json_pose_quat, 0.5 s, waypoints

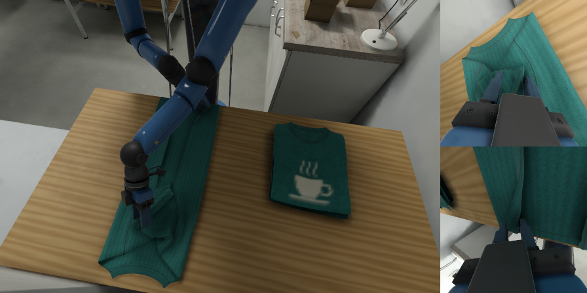R 251 83 33, -2 55 -84, 3 -84 -55, 29. L 753 1 41, 59 10 -80, -46 -78 -43, 48. Base. Camera 875 251 787, -50 -7 -86, -19 98 3
{"right": {"position": [0.251, 0.083, 0.033], "rotation": [0.287, -0.958, -0.017, 0.005], "gripper": 0.029}, "left": {"position": [0.753, 0.001, 0.041], "rotation": [0.148, -0.899, 0.301, -0.280], "gripper": 0.048}, "base": [0.000, 0.000, 0.000]}

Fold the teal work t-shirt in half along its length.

{"right": {"position": [0.254, 0.026, 0.039], "rotation": [0.181, -0.983, -0.034, -0.013]}, "left": {"position": [0.689, 0.025, 0.033], "rotation": [-0.067, -0.939, 0.285, -0.179]}}
